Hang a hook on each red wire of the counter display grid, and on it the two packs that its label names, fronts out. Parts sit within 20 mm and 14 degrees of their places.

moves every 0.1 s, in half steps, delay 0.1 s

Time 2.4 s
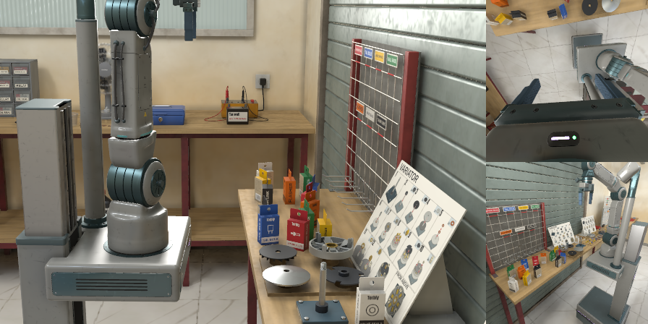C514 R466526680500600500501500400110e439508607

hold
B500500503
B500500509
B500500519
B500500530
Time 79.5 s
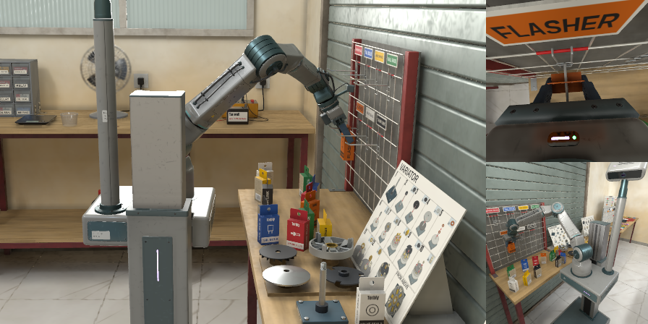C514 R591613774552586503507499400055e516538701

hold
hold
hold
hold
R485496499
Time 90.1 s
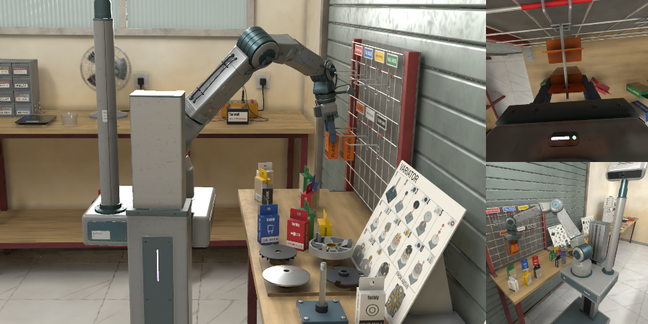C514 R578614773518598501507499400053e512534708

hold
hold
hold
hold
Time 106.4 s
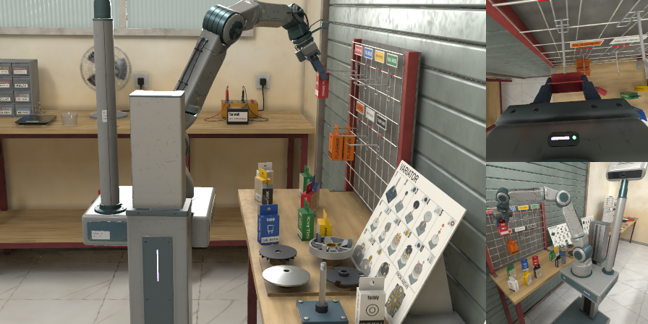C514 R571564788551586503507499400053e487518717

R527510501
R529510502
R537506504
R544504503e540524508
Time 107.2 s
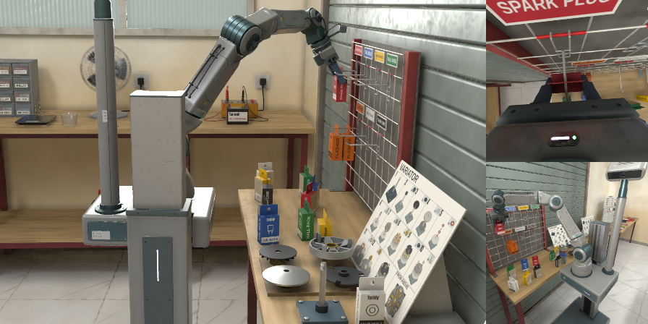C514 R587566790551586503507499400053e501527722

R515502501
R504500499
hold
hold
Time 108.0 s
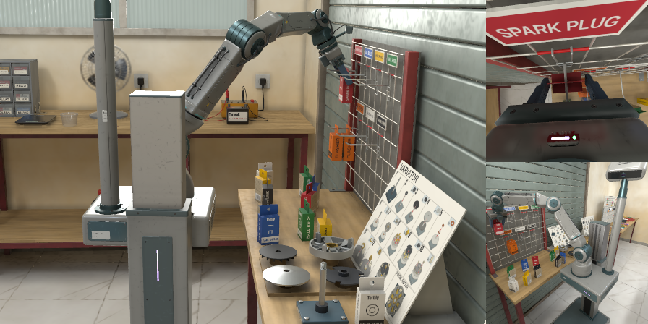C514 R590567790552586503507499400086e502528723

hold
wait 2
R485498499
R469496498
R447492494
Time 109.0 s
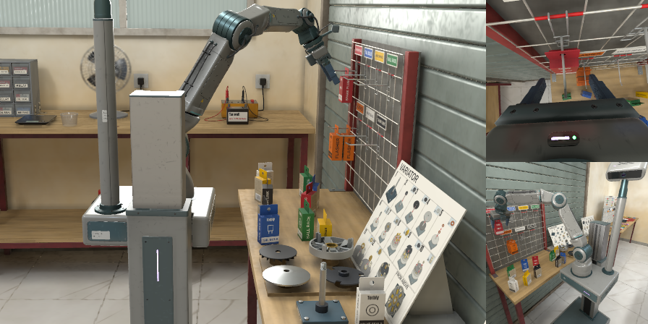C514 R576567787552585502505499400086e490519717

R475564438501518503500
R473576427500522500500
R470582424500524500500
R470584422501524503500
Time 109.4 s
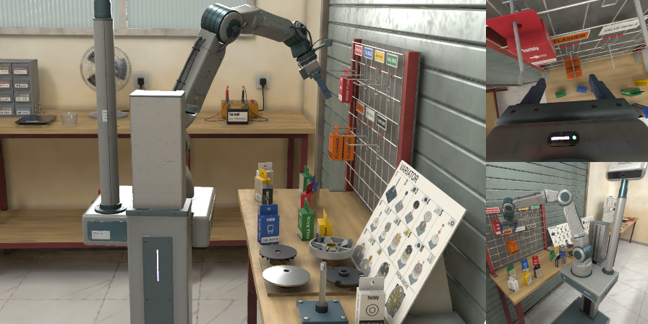C514 R571581774552585495491500400086e481515713

R470584422501522503482
R470584422499524502500
R470584424499524502500e488496492
R469584426499522502500e495500490
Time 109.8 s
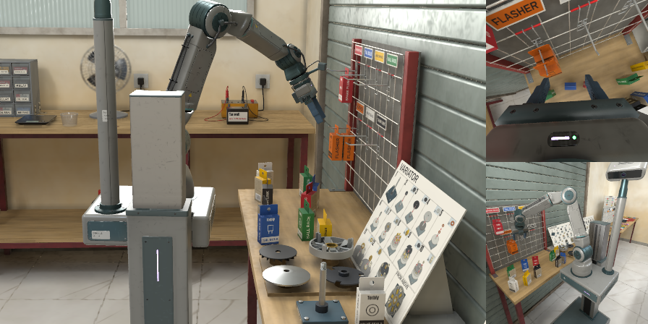C514 R564599758549586487474500403068e476513711

R471586426499522502500
R473590433500522500500
R476594443502518501500
R483596458499512502500
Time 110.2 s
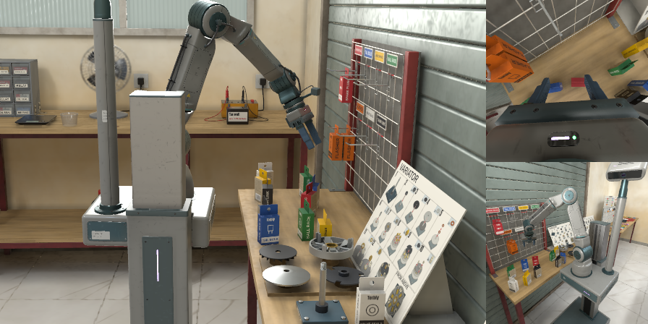C514 R558618743546586480459500409068e478514710

R490590475499508502500e560524504
R497572490500504500500
R499550496
R498524499
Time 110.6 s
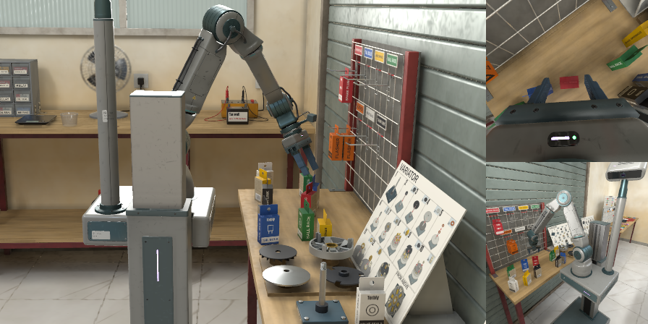C514 R557635738545587478455500411068e489518712

R498508499
R500500500
hold
hold
R500522500498500499500
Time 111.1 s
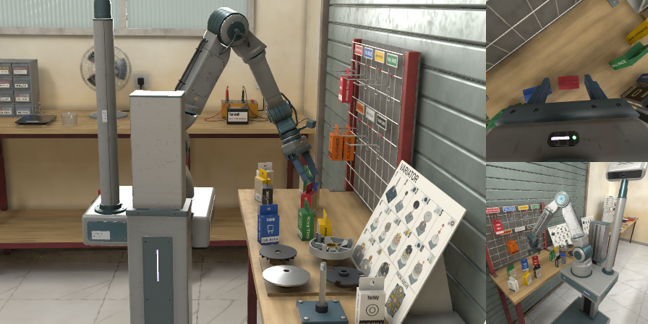C514 R556637738545587478455500411068e489518712

R500546500
R500564500
R500566500498498499497e555534513
R500558500
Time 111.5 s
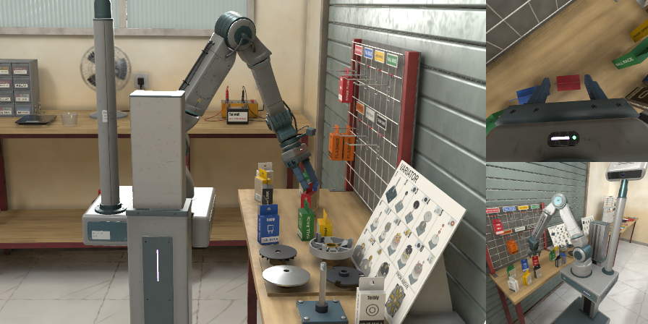C514 R556647738545586477455500411068e499524715

R500544500500500500500
R500524500500500500497
hold
R500500500500500500497
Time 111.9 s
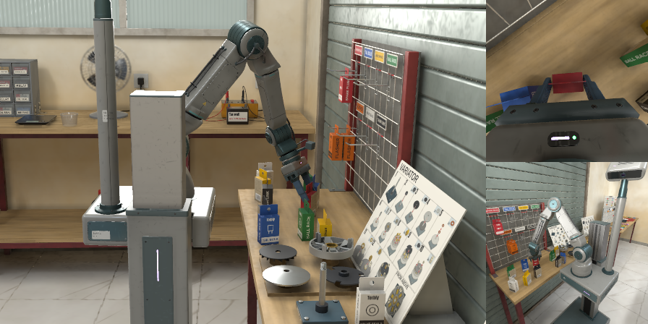C514 R556655738545586477456499410062e504528717

hold
R500500500500500500497
hold
R500500500500500500497
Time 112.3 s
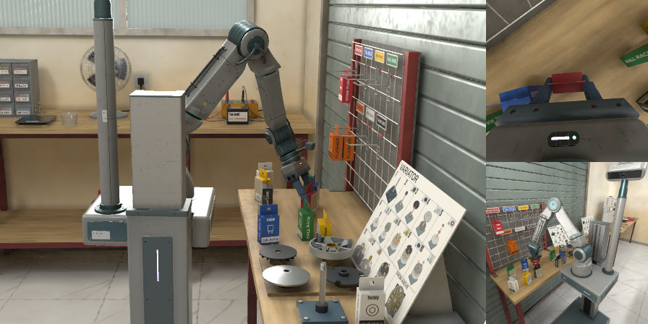C514 R556655738545586477456499410056e504528716

hold
R500500500500500500497
hold
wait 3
R500478500
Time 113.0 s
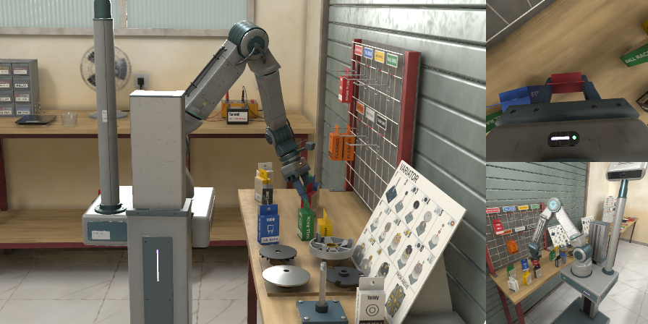C514 R556655738545586477456499410053e504528716

R500454500
R499426502
R500410506500498500500
R502398513500496500500e426458476
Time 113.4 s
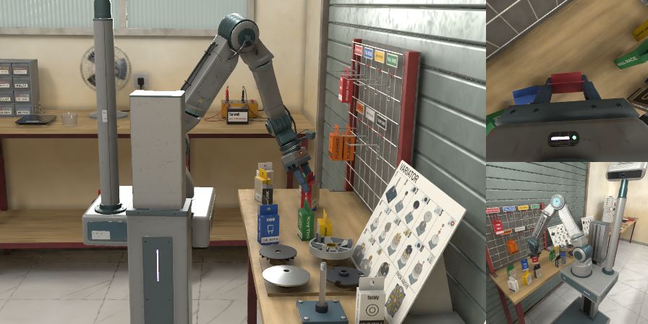C514 R556641739545586477456499410053e493520714

R503394520500494500500
R508396532500490500500
R509402546500486500500
R512408555500482500500
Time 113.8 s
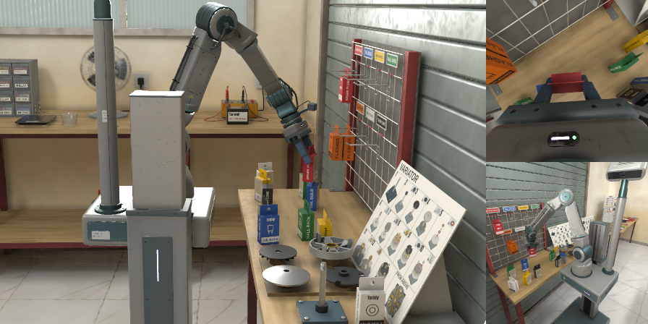C514 R558619745547586480462499407053e479514711

R513410560500482500500
R514410564500480500500
R512412568500480500500e492496499
R512414568500480500500e501500498
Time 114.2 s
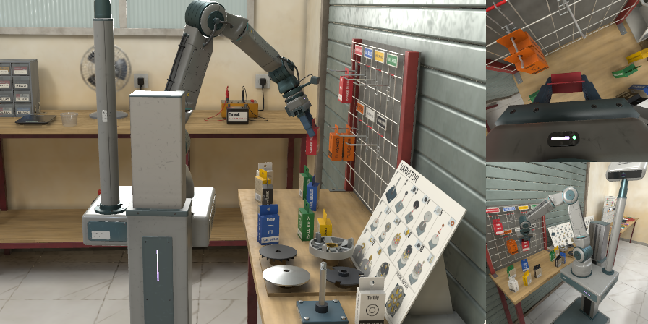C514 R560600759549586487476499403053e473512712

R515414565500480500500
R515414567500478500500
R512412568500478500500
R510412567500478500500
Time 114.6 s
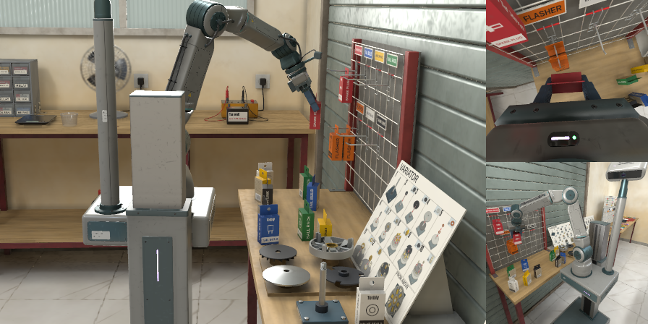C514 R563582773550586495491499400053e475513713

R511414565500480500500
R512424557500482500500e533512509
R514436550501484498500e535514510
R520458533501490498500
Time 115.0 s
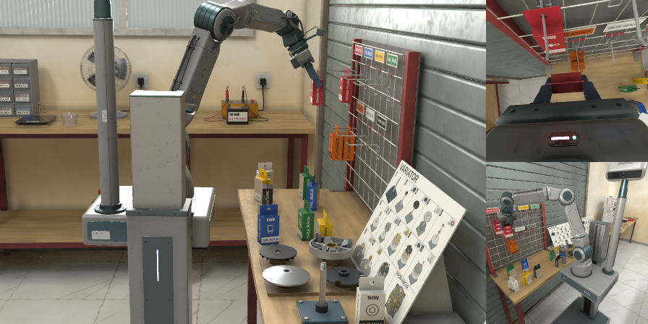C514 R566565785550586501505499400053e482515715

R521478520500494500500
R514494509
R508498503
hold
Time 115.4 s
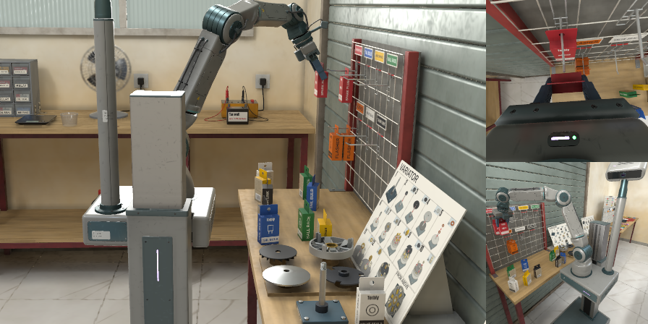C514 R569563788550586503507499400053e486517717

hold
hold
R509502503501498498500
R517506506501498496500
R524510504
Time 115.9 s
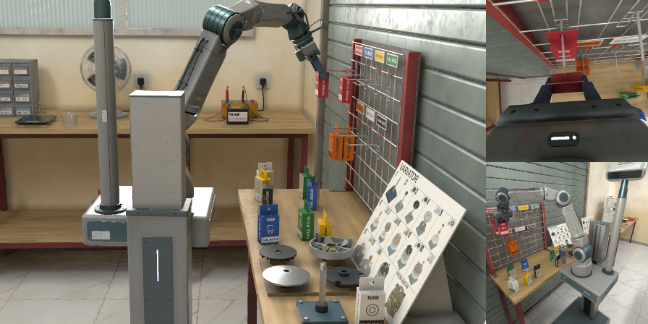C514 R570563789551586503508499400053e487518717

R527508503
R529508502
R529512502
R531510502
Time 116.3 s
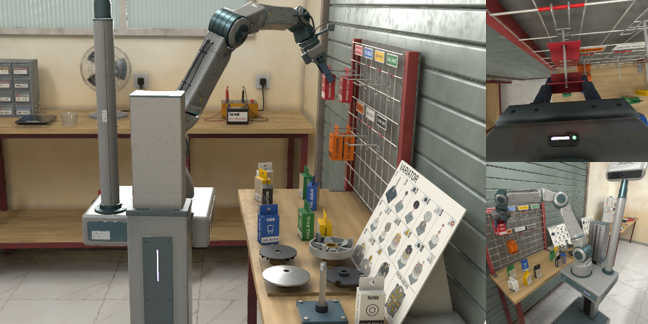C514 R576565789552586504508499400053e491520718

R531508502
R521504501
hold
hold
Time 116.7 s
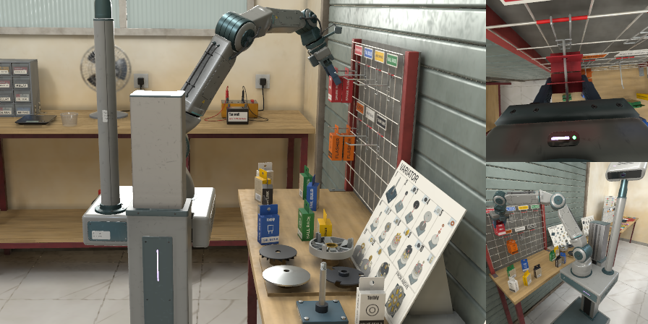C514 R581567789551586504508499400053e495522720

hold
hold
R500500500500500500533
hold
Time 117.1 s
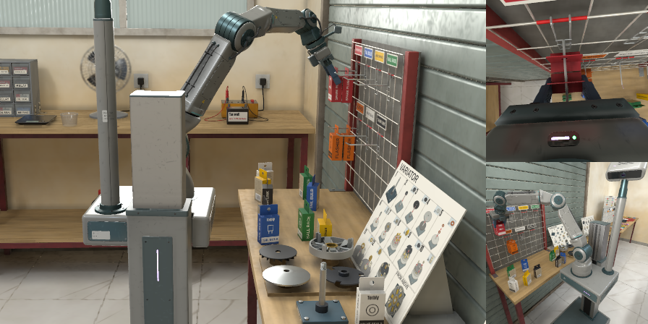C514 R581567789552586504508499400064e494522720

hold
hold
hold
hold
R485498499
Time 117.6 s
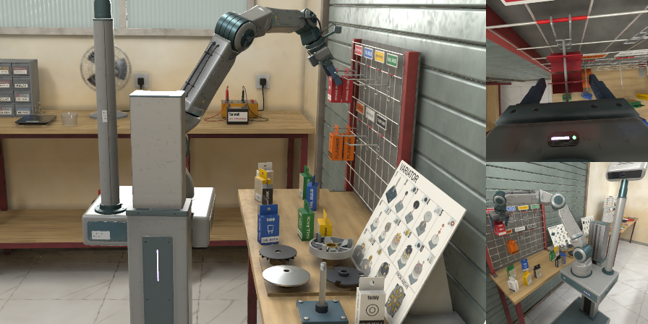C514 R581567789552586504508499400086e494522720

R471496498
R448492497
R434494496500502500500e453474483
R435506498500508500500
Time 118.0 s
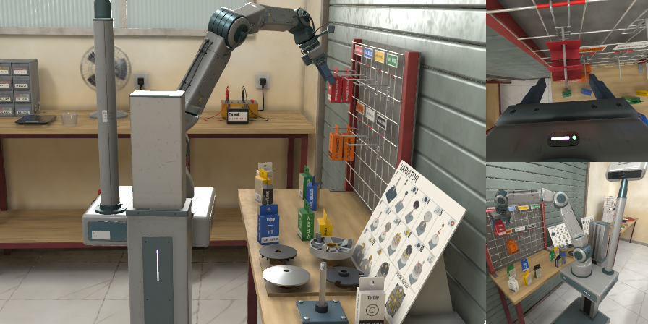C514 R571565789552585503507500400086e487518717

R446524504500518500500
R450550514499532502500
R447572519499546502500
R439584523499552502500
